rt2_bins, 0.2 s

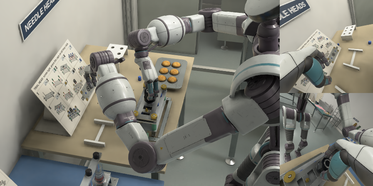R 506 -102 173, 2 1 -100, -53 85 0, 48, tips 20 21 154, 34 89 155, 9 90 155. L 748 -43 193, 0 0 -100, -82 58 0, 38, tips 21 -29 153, 34 -87 154, 9 -87 154. Base. Camera 92 1260 1349, 25 -73 -64, -95 -30 -3

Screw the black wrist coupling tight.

0 128 128 128 128 128 77 182 129 136 127 127 131 127 128 132 128 128 128 128 128 128 128 173 128 128 128 128 128 128 128 128 128 128 128 128
